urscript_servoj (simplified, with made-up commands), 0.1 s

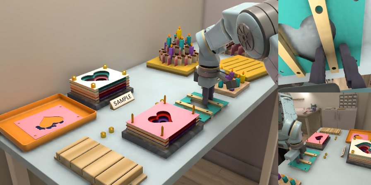R joints 20 47 -24 73 -2 75 -65, 579 -337 825, 0 0 -100, -2 -100 0, 22. Torso joints 366. Base. Camera 172 467 1264, 59 -69 -42, -76 -65 -2
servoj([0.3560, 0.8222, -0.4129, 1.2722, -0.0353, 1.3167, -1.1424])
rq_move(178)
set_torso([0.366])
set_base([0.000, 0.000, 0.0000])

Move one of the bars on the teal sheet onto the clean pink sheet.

servoj([0.3573, 0.8212, -0.4131, 1.2713, -0.0366, 1.3191, -1.1438])
rq_move(221)
